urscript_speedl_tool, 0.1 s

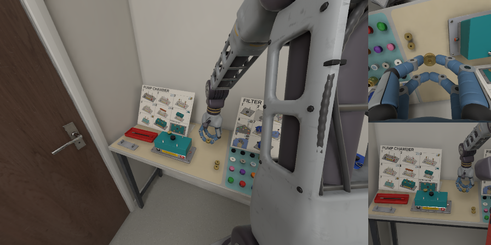R 130 408 485, 0 100 1, -86 0 51, 19, tips 18 -17 146, 18 18 146, -18 5 142, -18 -6 142. Base. Head -18 33. Camera 541, 0 54 84, 100 0 0

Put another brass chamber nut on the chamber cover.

speedl(in_tool([0.129, 0.226, -0.005, 0.03, -0.05, 0.71]), a=5)
rq_move(247)
set_thumb([0.000, 0.000, 0.000])
set_index([0.000, 0.000, 0.000])
set_middle([0.000, 0.000, 0.000])
set_ring([0.000, 0.000, 0.000])
set_base([0.000, 0.000, 0.00])
set_head([0.00, 0.00])
